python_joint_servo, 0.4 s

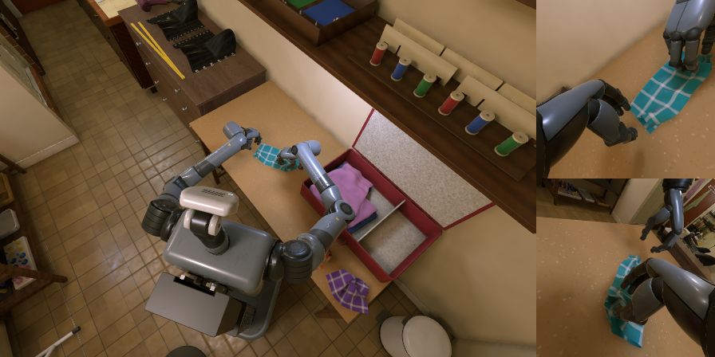R joints 53 36 -56 76 89 -57 -44, 628 -56 49, 1 0 -100, 18 98 0, 34, tips 17 22 123, 26 72 124, 6 72 124, -13 40 67. L joints 33 29 -30 89 35 -66 12, 665 138 84, -1 -1 -100, -91 42 0, 35, tips 17 -21 124, 26 -72 124, 6 -72 124, -13 -41 67. Torso joints 658. Base. Camera -77 -187 1218, 45 15 -88, 32 -95 0
right.servo_j([0.934, 0.636, -0.975, 1.323, 1.546, -1.000, -0.771])
right.gripper.move(0.034)
right.move_thumb(0.017, 0.022, 0.123)
right.move_index(0.026, 0.072, 0.124)
right.move_middle(0.006, 0.072, 0.124)
right.move_ring(-0.013, 0.040, 0.067)
left.servo_j([0.575, 0.502, -0.524, 1.552, 0.607, -1.153, 0.216])
left.gripper.move(0.035)
left.move_thumb(0.017, -0.021, 0.124)
left.move_index(0.026, -0.072, 0.124)
left.move_middle(0.006, -0.072, 0.124)
left.move_ring(-0.013, -0.041, 0.067)
torso.move(0.658)
base.move(0.000, 0.000, 0.000)

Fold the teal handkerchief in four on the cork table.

right.servo_j([0.937, 0.595, -0.987, 1.281, 1.532, -0.983, -0.778])
right.move_index(0.025, 0.072, 0.124)
right.move_ring(-0.013, 0.040, 0.066)
